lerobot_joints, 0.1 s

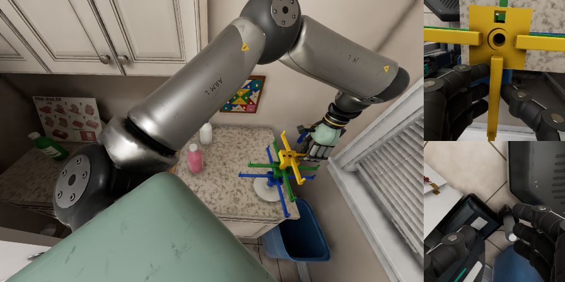R joints 12 29 -123 49 4 -17 27, 61 -327 558, -1 0 -100, 0 100 0, 40, tips 0 -30 145, 23 28 146, 0 28 146, -23 28 146. L joints 121 -2 -132 71 -61 48 22, 591 25 1228, -11 1 -99, 76 64 -7, 10, tips 0 15 146, 23 -13 146, 0 -13 146, -23 -13 147. Torso joints 938. Base. Head 45 48. Camera 110 53 1663, 47 47 -74, 70 -71 0
{"right_j1.pos": 12.2, "right_j2.pos": 29.5, "right_j3.pos": -122.9, "right_j4.pos": 49.0, "right_j5.pos": 4.4, "right_j6.pos": -17.5, "right_j7.pos": 26.9, "right_grip.pos": 32, "right_thumb_x.pos": 0.0, "right_thumb_y.pos": -29.9, "right_thumb_z.pos": 144.8, "right_index_x.pos": 23.0, "right_index_y.pos": 27.6, "right_index_z.pos": 146.4, "right_middle_x.pos": 0.0, "right_middle_y.pos": 27.6, "right_middle_z.pos": 146.4, "right_ring_x.pos": -23.0, "right_ring_y.pos": 27.6, "right_ring_z.pos": 146.4, "left_j1.pos": 120.5, "left_j2.pos": -2.3, "left_j3.pos": -132.4, "left_j4.pos": 71.4, "left_j5.pos": -60.5, "left_j6.pos": 47.6, "left_j7.pos": 22.3, "left_grip.pos": 8, "left_thumb_x.pos": 0.0, "left_thumb_y.pos": 15.2, "left_thumb_z.pos": 145.9, "left_index_x.pos": 23.0, "left_index_y.pos": -13.4, "left_index_z.pos": 146.1, "left_middle_x.pos": 0.0, "left_middle_y.pos": -13.0, "left_middle_z.pos": 146.2, "left_ring_x.pos": -23.0, "left_ring_y.pos": -12.6, "left_ring_z.pos": 147.1, "t1.pos": 938.3, "forward.pos": 0.0, "left.pos": 0.0, "turn_left.pos": 0.0, "pan.pos": 44.7, "tilt.pos": 48.0}

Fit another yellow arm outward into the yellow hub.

{"right_j1.pos": 12.2, "right_j2.pos": 29.5, "right_j3.pos": -122.9, "right_j4.pos": 49.0, "right_j5.pos": 4.4, "right_j6.pos": -17.5, "right_j7.pos": 26.9, "right_grip.pos": 32, "right_thumb_x.pos": 0.0, "right_thumb_y.pos": -29.8, "right_thumb_z.pos": 144.9, "right_index_x.pos": 23.0, "right_index_y.pos": 27.9, "right_index_z.pos": 146.5, "right_middle_x.pos": 0.0, "right_middle_y.pos": 27.9, "right_middle_z.pos": 146.5, "right_ring_x.pos": -23.0, "right_ring_y.pos": 27.9, "right_ring_z.pos": 146.5, "left_j1.pos": 120.5, "left_j2.pos": -2.3, "left_j3.pos": -132.4, "left_j4.pos": 71.4, "left_j5.pos": -60.5, "left_j6.pos": 47.7, "left_j7.pos": 22.3, "left_grip.pos": 10, "left_thumb_x.pos": 0.0, "left_thumb_y.pos": 17.2, "left_thumb_z.pos": 146.0, "left_index_x.pos": 23.0, "left_index_y.pos": -15.4, "left_index_z.pos": 146.1, "left_middle_x.pos": 0.0, "left_middle_y.pos": -15.0, "left_middle_z.pos": 146.2, "left_ring_x.pos": -23.0, "left_ring_y.pos": -14.6, "left_ring_z.pos": 147.1, "t1.pos": 938.3, "forward.pos": -0.1, "left.pos": 0.0, "turn_left.pos": 0.0, "pan.pos": 44.6, "tilt.pos": 48.0}
